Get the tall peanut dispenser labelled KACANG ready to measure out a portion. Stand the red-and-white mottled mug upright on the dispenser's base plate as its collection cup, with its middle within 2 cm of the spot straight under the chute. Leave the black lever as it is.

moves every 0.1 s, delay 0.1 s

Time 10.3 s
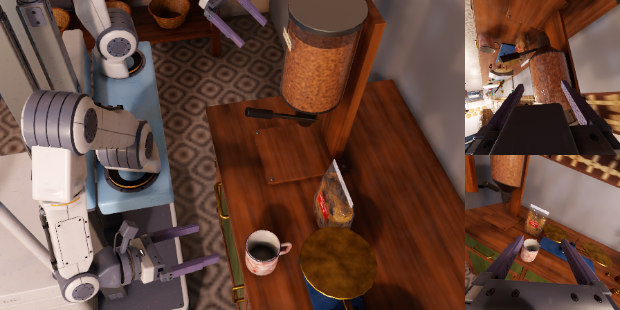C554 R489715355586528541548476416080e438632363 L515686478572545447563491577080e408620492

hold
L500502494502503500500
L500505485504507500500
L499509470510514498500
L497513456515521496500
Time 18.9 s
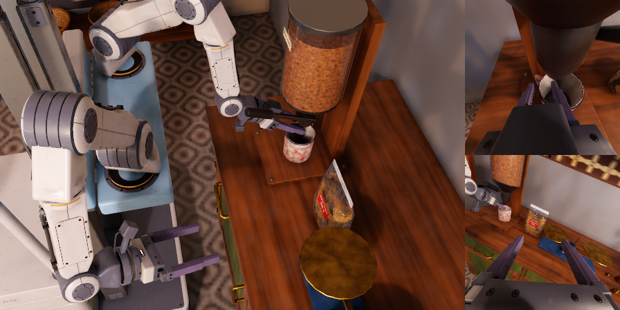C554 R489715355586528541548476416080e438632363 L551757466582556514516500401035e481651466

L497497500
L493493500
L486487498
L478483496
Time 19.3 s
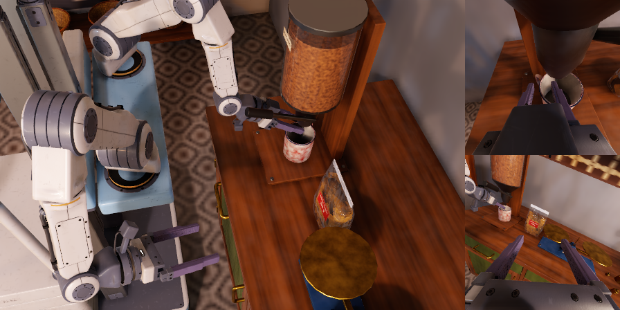C554 R489715355586528541548476416080e438632363 L549755466582556514516500401035e480649466

L468481494
L460481493
L453484492
L450488492
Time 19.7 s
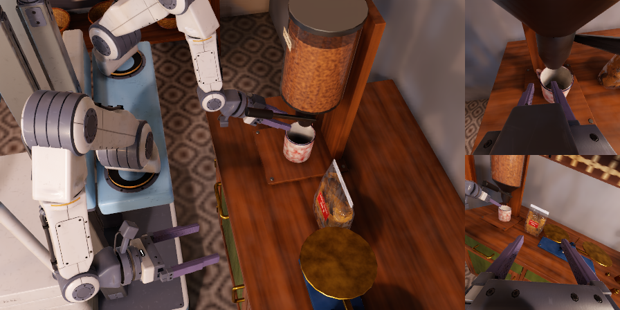C554 R489715355586528541548476416080e438632362 L536749463582556513516500401035e470642464

L454493493
L464496495
L478498497
hold
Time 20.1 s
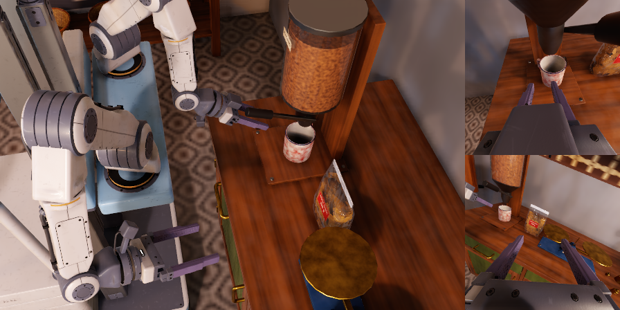C554 R489715355586528542548476416080e438632363 L523747461582556513516500401035e464639461

hold
hold
hold
hold
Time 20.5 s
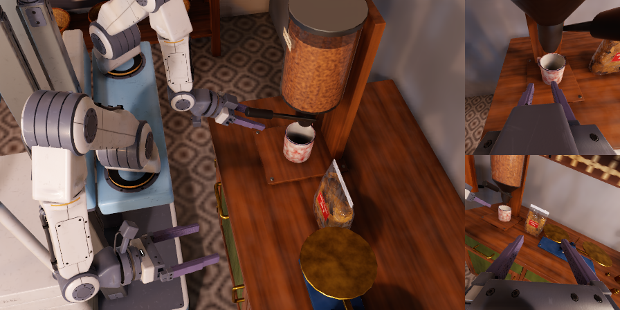C554 R489715355586528541548476416080e438632363 L522747461582556514516500401035e462639460

hold
hold
hold
hold
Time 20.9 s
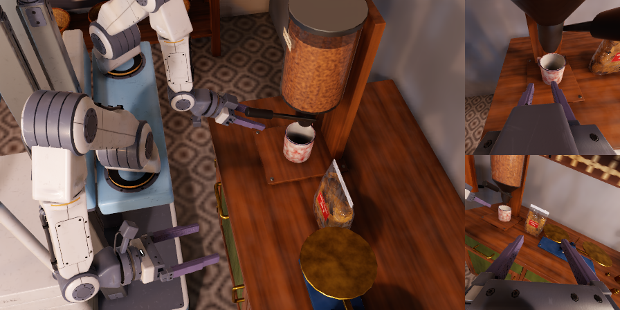C554 R489715355586528541548476416080e438632363 L522747461582556514516500401035e462639460

done
